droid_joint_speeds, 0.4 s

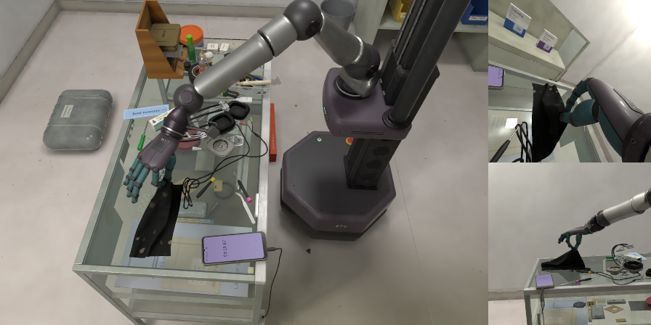R joints -31 49 3 59 54 29 -69, 635 491 846, 17 31 -94, 44 83 35, 36, tips 22 31 126, 20 39 110, 4 123 122, -14 121 116, -35 111 98. Torso joints 470. Camera 385 966 1631, 3 -58 -81, -100 -6 0

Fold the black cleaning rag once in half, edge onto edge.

[0.15, -0.16, 0.29, 0.44, 0.18, -0.27, -0.36, 0.78, 0.000, 0.000, 0.000, 0.000, 0.000, 0.000, 0.000, 0.000, 0.000, 0.000, 0.000, 0.000, 0.000, 0.000, 0.000, 0.000]
